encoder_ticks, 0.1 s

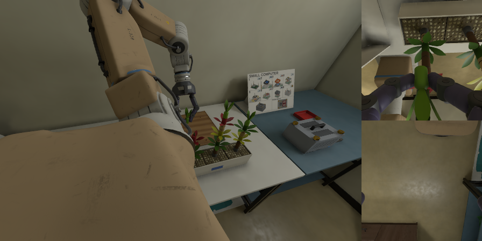R joints 126 22 -103 103 -84 32 80, 366 -182 307, 0 0 -100, 0 100 0, 126, tips 0 -74 146, 0 74 147. L joints 24 135 -50 118 -46 56 -75, 154 473 275, 1 -49 -87, 100 3 0, 8, tips 0 13 145, 0 -12 146. Torso joints 517. Base. Head 77 40. Camera 38 84 615, 17 74 -65, 97 -23 0
3485,2298,879,3225,1097,2410,2953,126,0,-74,146,0,74,147,2326,3588,1477,3390,1526,2688,1200,8,0,13,145,0,-12,146,517,0,0,2048,2923,2508

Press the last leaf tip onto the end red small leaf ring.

3485,2298,879,3225,1097,2411,2954,126,0,-74,146,0,74,147,2387,3599,1550,3480,1524,2687,1326,0,0,-8,134,0,19,128,517,0,0,2048,2922,2508
